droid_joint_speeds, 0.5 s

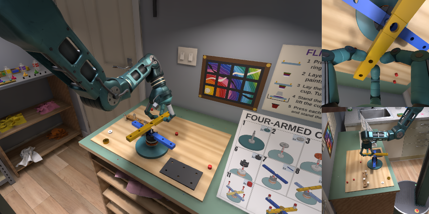R joints -28 25 76 -38 -108 -83, 482 147 126, 0 5 -100, -20 98 5, 24, tips 0 -26 136, 15 9 135, -15 9 135. Torso joints 827. Base. Camera 115 -361 547, 51 70 -50, 80 -59 -1

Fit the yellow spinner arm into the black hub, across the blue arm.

[0.01, -0.01, -0.17, 0.05, 0.15, 0.11, 0.94, 0.000, 0.000, 0.000, 0.000, 0.000, 0.000, 0.000, 0.000, 0.000, 0.000, 0.000, 0.000, 0.000]
